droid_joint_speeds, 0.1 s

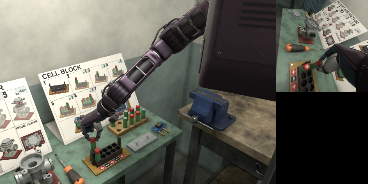R joints 48 39 -97 89 12 -37 72, 465 -109 907, 0 0 -100, 94 35 0, 7, tips 12 24 104, 13 50 106, 5 37 56, -8 35 50, -18 34 45. Torso joints 899. Camera 79 393 1415, 35 -81 -47, -92 -40 2

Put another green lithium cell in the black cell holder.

[-0.08, -0.01, 0.03, 0.00, -0.09, -0.02, 0.04, 1.00, 0.000, 0.000, 0.000, 0.000, 0.000, 0.000, 0.000, 0.000, 0.000, 0.000, 0.000, 0.000, 0.000, 0.000, 0.000, 0.000]
